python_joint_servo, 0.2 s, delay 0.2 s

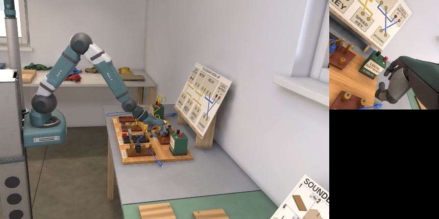R joints 21 26 121 -18 1, 592 -186 119, 22 -8 -97, 91 -35 24, 11, tips 18 28 106, 18 66 108, 6 43 74. Torso joints 649. Base. Camera 38 -1443 755, 39 86 -33, 92 -39 7
arm.servo_j([0.364, 0.448, 2.120, -0.311, 0.010])
arm.gripper.move(0.011)
arm.move_thumb(0.018, 0.028, 0.106)
arm.move_index(0.018, 0.066, 0.108)
arm.move_middle(0.006, 0.043, 0.074)
torso.move(0.649)
base.move(0.000, 0.000, 0.000)

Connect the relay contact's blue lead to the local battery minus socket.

arm.servo_j([0.446, 0.536, 2.031, -0.180, -0.388])
arm.move_thumb(0.017, 0.028, 0.106)
